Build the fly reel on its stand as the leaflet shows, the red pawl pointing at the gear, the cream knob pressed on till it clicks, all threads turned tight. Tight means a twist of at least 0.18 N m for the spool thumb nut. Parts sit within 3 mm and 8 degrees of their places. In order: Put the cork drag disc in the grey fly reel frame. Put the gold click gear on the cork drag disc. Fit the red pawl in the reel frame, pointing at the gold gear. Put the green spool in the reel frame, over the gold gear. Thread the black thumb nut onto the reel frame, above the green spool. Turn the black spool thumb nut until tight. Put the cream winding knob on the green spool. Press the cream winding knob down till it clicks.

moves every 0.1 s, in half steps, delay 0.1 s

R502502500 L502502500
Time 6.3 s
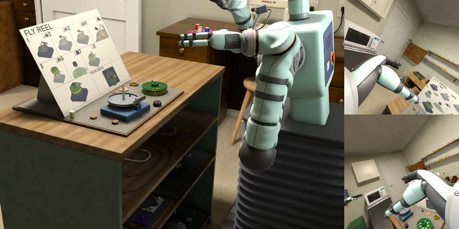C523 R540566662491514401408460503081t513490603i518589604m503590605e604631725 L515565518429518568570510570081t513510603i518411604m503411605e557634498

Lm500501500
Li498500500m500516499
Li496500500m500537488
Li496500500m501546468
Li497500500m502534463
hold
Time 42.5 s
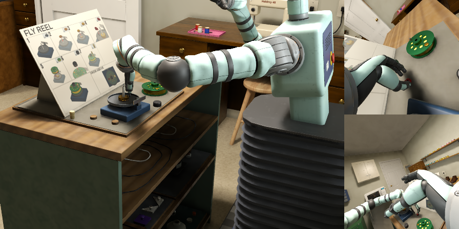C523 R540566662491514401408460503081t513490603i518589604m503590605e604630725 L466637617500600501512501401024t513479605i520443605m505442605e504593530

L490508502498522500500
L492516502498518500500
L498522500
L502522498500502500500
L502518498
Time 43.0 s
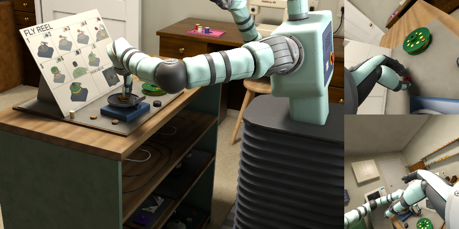C523 R540566662491514401408460503081t513490603i518589604m503590605e604630725 L464641617500600499500499400023t513479605i520443605m505442605e503596533

L502512500
L502506500
hold
Lt500497500i500502500m501502500
Lt500495500i500504500m501504500
Lt500494500m500504500
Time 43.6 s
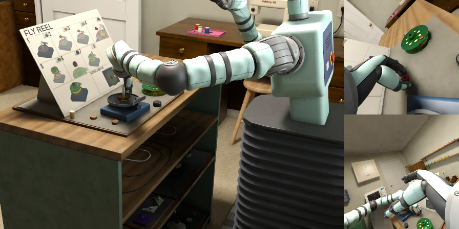C523 R540566662491514401408460503081t513490603i518589604m503590605e604630725 L464643617500600500500500400022t513478605i520444605m505444605e503598534

Lt500493499i500504500m500505500
Lt500493499i500504500m500505500
Lt500494499i500504500m500505500
Lt500495500i500504500m500505500
Lt501500500i500504500m499500500
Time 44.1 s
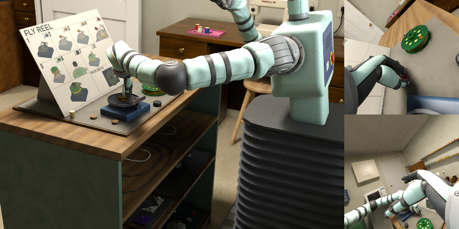C523 R540566662491514401408460503081t513490603i518589604m503590605e604631725 L464643617500600500500500400010t513473605i520450605m506450605e503597534

Lt500500499i500505500
Lt500500499i500505500m500499499
Lt501493498i499501499m500503499
Lt501489498i499501499m500505499
hold
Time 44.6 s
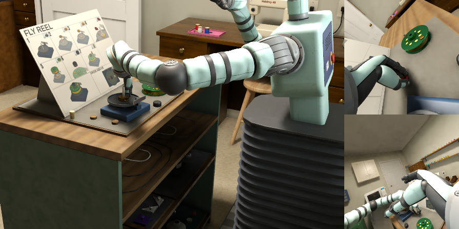C523 R540566662491514401408460503081t513490603i518589604m503590605e604630725 L464643617500600500500500400008t513473604i520453605m505451605e503598534

Lt501492498i499502499
Li499503499
hold
hold
L502494498
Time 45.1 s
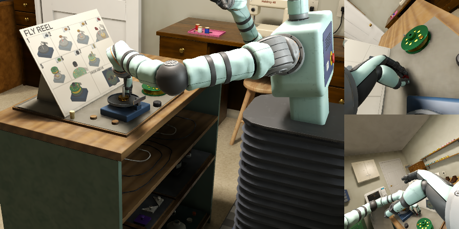C523 R540566662491514401408460503081t513490603i518589604m503590605e604630725 L464643617500600500500500400007t513471604i520452605m505451606e503598534

L502484498500496500500
L502468494500476502500
L504456486500454502500
L508460478500442500500
L508472470500438500500t499493498m500505497
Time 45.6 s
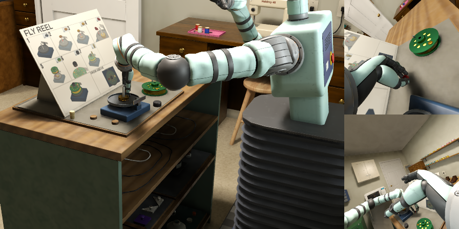C523 R540566662491514401408460503081t513490603i518589604m503590605e604630725 L464635615499600499524499403007t513471604i520452606m505451606e504592529

L508478464502438500500
L510480456502438500500
L512480450500438498500
L512480450500438498500
L512480452500436500500
